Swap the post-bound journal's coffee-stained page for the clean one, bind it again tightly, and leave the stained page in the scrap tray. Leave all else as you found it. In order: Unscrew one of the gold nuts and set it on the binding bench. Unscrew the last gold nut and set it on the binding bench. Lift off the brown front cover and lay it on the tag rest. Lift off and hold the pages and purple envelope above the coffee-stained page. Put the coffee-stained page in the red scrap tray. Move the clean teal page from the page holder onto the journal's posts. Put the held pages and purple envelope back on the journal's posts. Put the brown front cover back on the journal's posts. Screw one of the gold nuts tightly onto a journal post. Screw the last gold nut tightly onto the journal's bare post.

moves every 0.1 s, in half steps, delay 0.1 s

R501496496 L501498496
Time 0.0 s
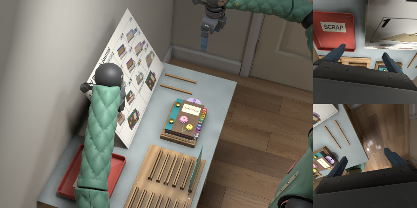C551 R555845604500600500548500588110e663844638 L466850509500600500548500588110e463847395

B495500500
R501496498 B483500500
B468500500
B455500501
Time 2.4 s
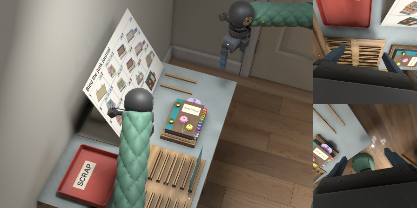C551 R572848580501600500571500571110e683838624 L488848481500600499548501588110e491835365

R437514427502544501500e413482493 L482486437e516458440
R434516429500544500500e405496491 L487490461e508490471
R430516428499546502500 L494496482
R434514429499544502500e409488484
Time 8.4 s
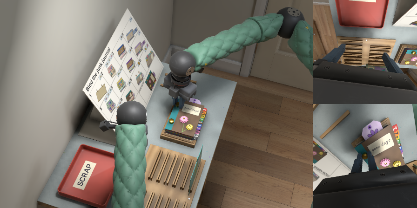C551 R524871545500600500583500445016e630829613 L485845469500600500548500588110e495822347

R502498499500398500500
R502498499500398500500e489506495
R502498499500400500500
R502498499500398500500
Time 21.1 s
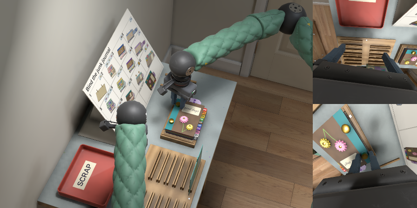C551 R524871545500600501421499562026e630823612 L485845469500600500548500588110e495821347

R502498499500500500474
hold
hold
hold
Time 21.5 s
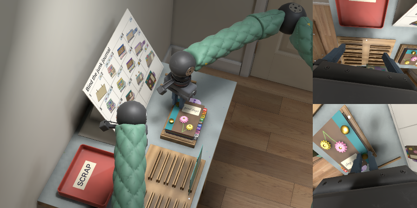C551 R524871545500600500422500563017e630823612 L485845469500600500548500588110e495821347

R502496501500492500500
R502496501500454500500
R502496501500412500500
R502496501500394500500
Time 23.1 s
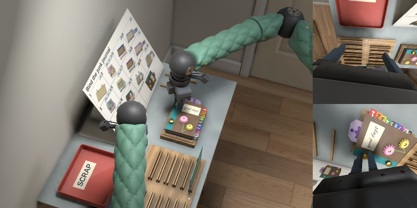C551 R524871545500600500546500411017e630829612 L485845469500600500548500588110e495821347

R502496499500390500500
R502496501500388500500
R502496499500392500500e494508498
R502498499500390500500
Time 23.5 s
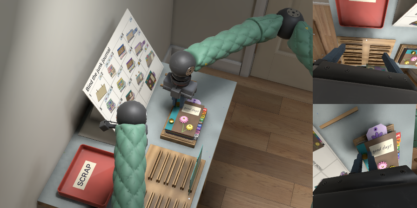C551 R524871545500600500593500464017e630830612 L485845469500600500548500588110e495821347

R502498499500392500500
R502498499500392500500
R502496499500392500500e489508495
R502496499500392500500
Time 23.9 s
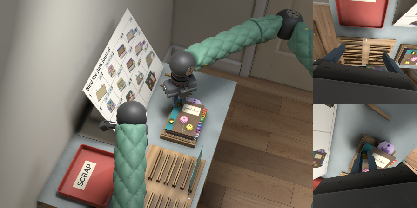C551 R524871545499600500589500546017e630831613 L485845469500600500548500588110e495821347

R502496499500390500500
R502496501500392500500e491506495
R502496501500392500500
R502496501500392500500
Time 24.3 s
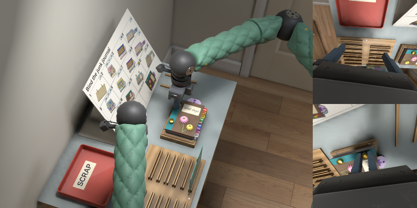C551 R524871545500600500517500599017e630832612 L485845469500600500548500588110e495822347

R502496499500398500500
R502496499502436501500
hold
R502498501500498500500
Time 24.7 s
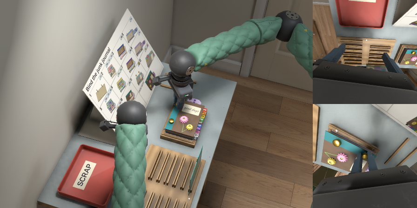C551 R524871545500600500460500592017e629833612 L485845469500600500548500588110e495821347

hold
hold
R502496501500500500515
R502496501500500500509
hold
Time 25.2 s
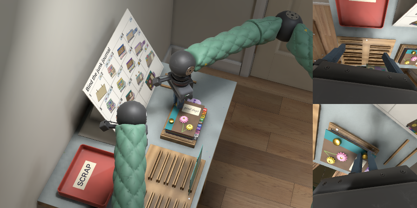C551 R524871545500600500459500591017e629833612 L485845469500600500548500588110e495822347

R502498499
hold
hold
R502496501500520500500
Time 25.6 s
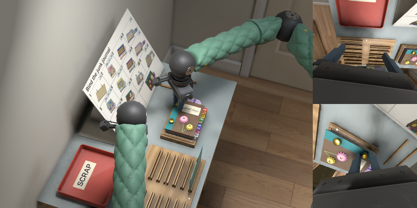C551 R524871545500600500459500591026e629833612 L485845469500600500548500588110e495822347

R502496501500560500500e496498499
R502498499500590500500
R502498499500600500500
R502500499500600500500
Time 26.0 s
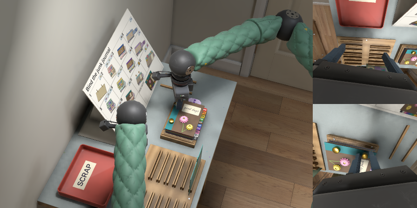C551 R524870545500600500498500600026e629832612 L485845469500600500548500588110e495820347

R502496501500600500500e495498497 Le497504510
R502496501500602500500
R502496501499602502500
R502496499499602502500
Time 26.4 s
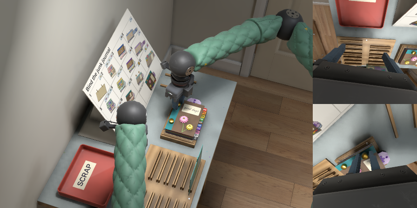C551 R524871545500600500568500573026e629831612 L485845469500600500548500588110e495821347

R502498499500602500500e491496495
R502496501500602500500
R502496501500604500500
R502498499500600500500
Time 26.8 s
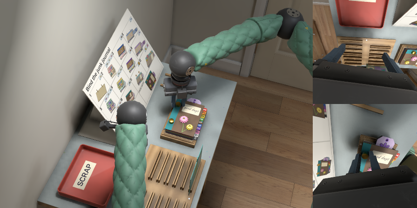C551 R524871545500600500600500504026e630830612 L485845469500600500548500588110e495821347

R502498499500602500500
R502498501500600500500e496500499
R502496501499600502500
R502496499499600502500
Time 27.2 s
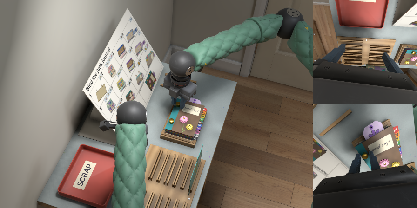C551 R524871545500600500575500434026e630829612 L485845469500600500548500588110e495821347

R502498499500602500500e491496495
R502496501500600500500
R502496501500604500500
R502498501500604500500
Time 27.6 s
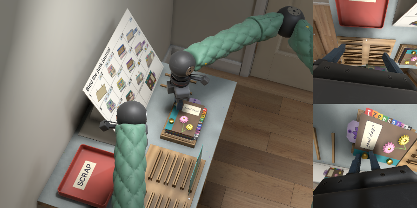C551 R524870545500600500508500400026e630828612 L485845469500600500548500588110e495821347

R502498501500600500500
R502498499500600500500e493494496
R502498499500602500500
R502496501500582500500
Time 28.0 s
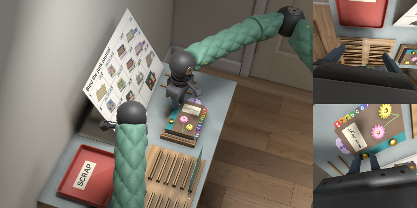C551 R524871545500600500428500431026e630826612 L485845469500600500548500588110e495821347

R502496501500540500500
R502496499500512500500
hold
R502498501500500500474
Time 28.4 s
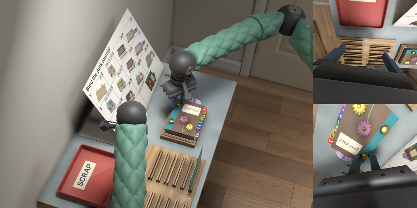C551 R524871545500600500412500453026e630826612 L485845469500600500548500588110e495821347

R502498501
hold
hold
R502498499499480502500
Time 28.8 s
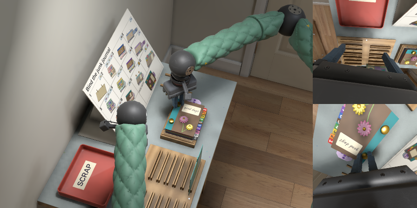C551 R524871545500600500412500453017e630826612 L485845469500600500548500588110e495821347

R502498499499440502500
R502498499500410500500
R502496499500400500500
R502496499500398500500e492510498
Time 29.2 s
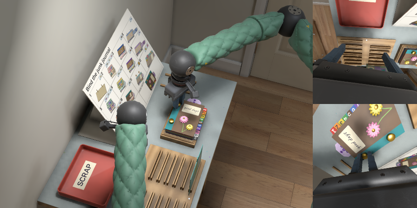C551 R524871545500600500436500423017e630827612 L485845469500600500548500588110e495821347

R502498501500398500500
R502498501500400500500
R502496501500398500500e494508498
R502496499500398500500
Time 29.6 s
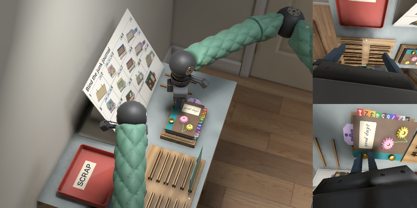C551 R524871545500600500509500400017e630829613 L485845469500600500548500588110e495820347

R502498499500396500500
R502498499500398500500
R502496501500400500500e491506495
R502498501500398500500
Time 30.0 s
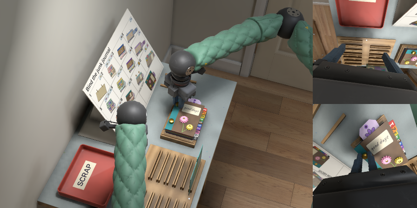C551 R524871545500600500576500435017e630830612 L485845469500600500548500588110e495820347

R502496501500396500500
R502496501500398500500
R502498499499400502500e494508498
R502498499500400500500
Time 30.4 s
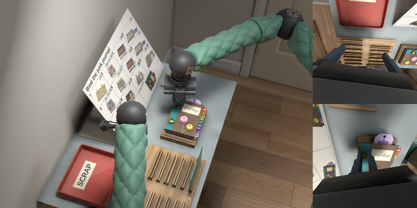C551 R524871545500600500600500507017e629831612 L485845469500600500548500588110e495821347

R502498499500396500500
R502498501500398500500
R502496501500400500500
R502496501500398500500e491504495
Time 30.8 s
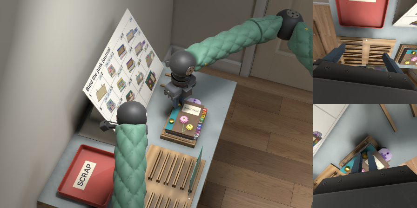C551 R524871545500600500559500580017e629832612 L485845469500600500548500588110e495820347

R502498499500398500500
R502496499500398500500
R502496499500396500500
R502498501500416500500
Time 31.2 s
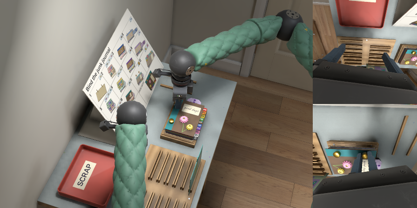C551 R524870545500600500487500599017e629833612 L485845469500600500548500588110e495821347

R502498501500456500500
hold
hold
hold
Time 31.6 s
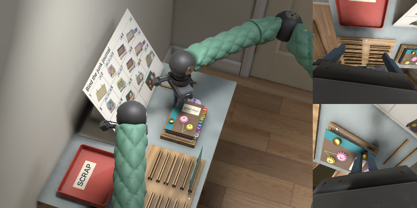C551 R524870545500600500459500591017e629833612 L485845469500600500548500588110e495821347

R502496499
R502494499
R502490501
R502490501e491494495
R502490499
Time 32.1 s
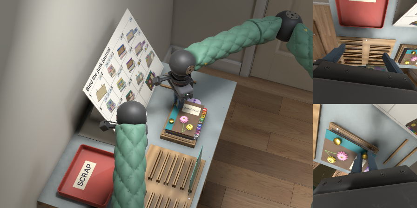C551 R524870545500600500459500591017e629833612 L485845469500600500548500588110e495821347

R502492499
R502494501
hold
hold
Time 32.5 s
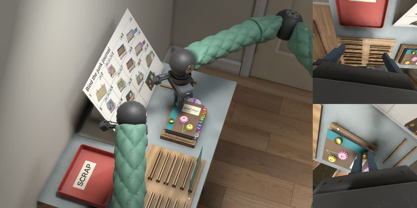C551 R524869545500600500459500591017e629831612 L485845469500600500548500588110e495821347

hold
R502492499500526500500
R500488500500554500500
R491486504500578500500
R481486507500594500500
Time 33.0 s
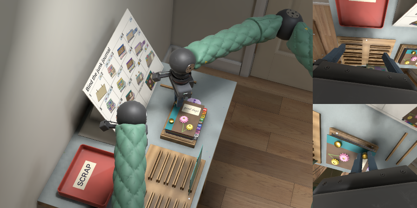C551 R524868545500600500478500598017e629831612 L485845469500600500548500588110e495820347

R467490514500600500500e473492486
R456494519501604502500
R449498522501602502500
R447500521499602502500
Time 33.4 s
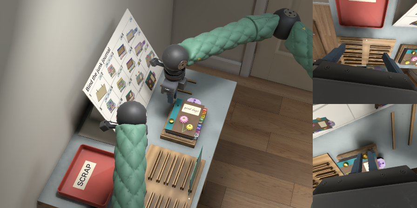C551 R517866548500600500549500587017e625829610 L485845469500600500548500588110e495821347

R458522518500602500500
R472540513500604500500
R486550507499604502500e487526494
R497548503501598502500e494524498
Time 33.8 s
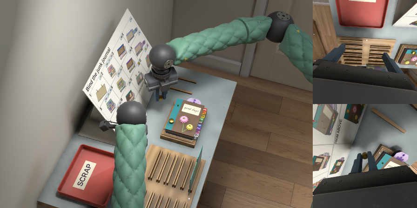C551 R507871551501600500596499527017e619831608 L485845469500600500548500588110e495821347

R504542501500584500500e495520495 Le496510507
R502532499500564500500e491520495
R502524501500538500500
R500512500
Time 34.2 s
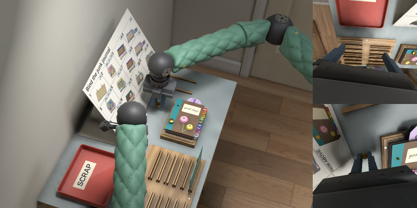C551 R506882552500600500592500461017e620834608 L485845469500600500548500588110e495821347

R504510499
R502508499
hold
R502498501500500500514
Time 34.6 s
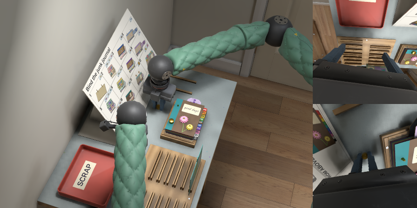C551 R507884552500600500592500460017e620836608 L485845469500600500548500588110e495821347

R502496501500500500513
hold
R502496499
hold
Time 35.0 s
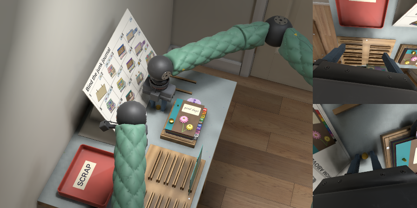C551 R506884552500600500592500460030e620836608 L485845469500600500548500588110e495821347

hold
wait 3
R502494501
R502488501
R502478501
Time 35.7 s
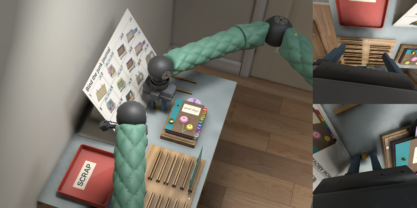C551 R506883552500600500592500460030e620835608 L485845469500600500548500588110e495821347

R502468499499504502500
R502458499499526502500
R504450501500552500500
R502442501500576500500
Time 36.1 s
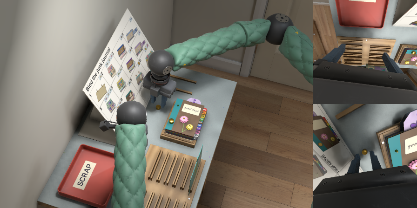C551 R507877552499600500585500448030e620833608 L485845469500600500548500588110e495821347

R503438497500592500500
R509444482500600500500e484474490
R516456469500600500500e489476493
R522472456500598500500
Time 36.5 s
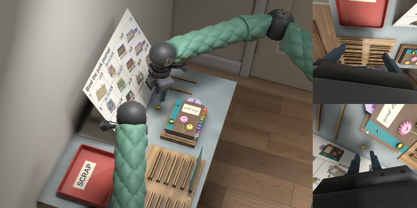C551 R508865549500600500532500405030e619827607 L485845469500600500548500588110e495821347

R524488448500596500500
R525500447500594500500
R523496446500596500500
R525496447498598499500e484492490
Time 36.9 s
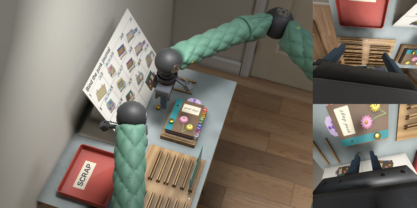C551 R513863537500600501452500412030e617824606 L485845469500600500548500588110e495821347

R525498447498598499500
R522502456500596500500
R517510465500598500500
R512518478500602500500
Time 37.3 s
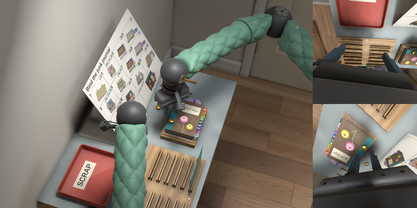C551 R517864527500600501406500467030e616821605 L485845469500600500548500588110e495821347

R506522491498602499500
R502520499498590501500
R504520501500570500500e496508499
R504516501500546500500e493506496
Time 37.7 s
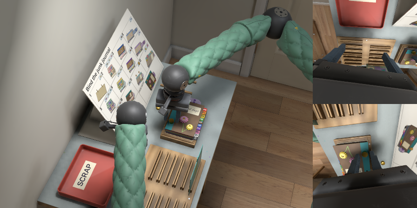C551 R518869526500600500406500533030e616822605 L485845469500600500548500588110e495821347

R502510501e496510499
R502506501
R502500501500500500470
hold
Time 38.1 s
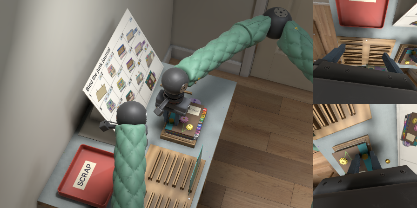C551 R517871526500600500408500540030e616823605 L485845469500600500548500588110e495821347

hold
hold
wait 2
R504498501500454500500
R504498501500410500500
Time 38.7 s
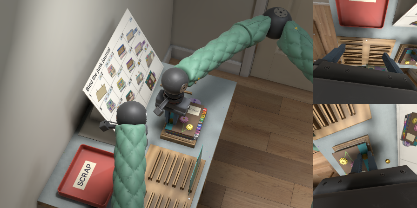C551 R517871526500600500408500540017e616823605 L485845469500600500548500588110e495821347

R502498501500394500500
R502498501500394500500e491512495
R502498501500394500500
R502498501500394500500
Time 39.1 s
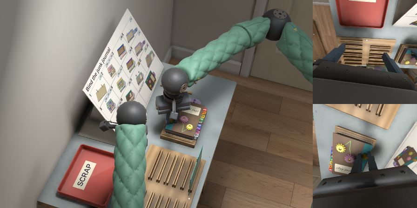C551 R518871526500600500405500468017e615825605 L485845469500600500548500588110e495821347

R502498501500394500500
R502498501500394500500e496510499
R502498501500394500500
R502498501500396500500
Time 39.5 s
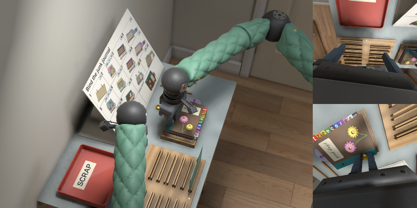C551 R518871526500600500458500409017e615826605 L485845469500600500548500588110e495821347

R502498501500394500500
R502498501499392502500
R502498499499392502500e493510496
R502498499500394500500
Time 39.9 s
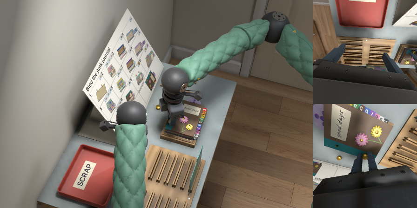C551 R518871526500600500536500407017e615828605 L485845469500600500548500588110e495821347

R502498499500396500500
R502498499500396500500
R502498499500392500500
R502498499500392500500e493510496
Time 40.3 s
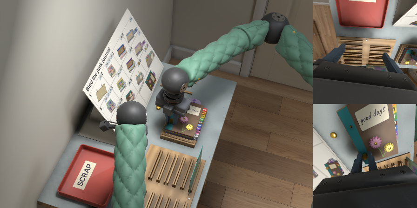C551 R518871526500600500592500461017e615829605 L485845469500600500548500588110e495821347

R502498499500392500500
R502498499500394500500
R504498499500394500500
R504498499500394500500e495506497
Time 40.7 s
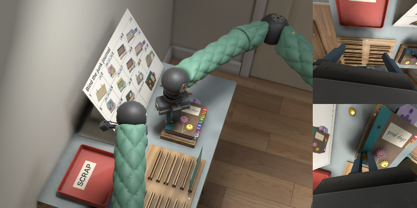C551 R517871526500600500592500540017e615831605 L485845469500600500548500588110e495821347

R504498499500394500500
R504498499500396500500
R504498499500392500500
R504498499500394500500
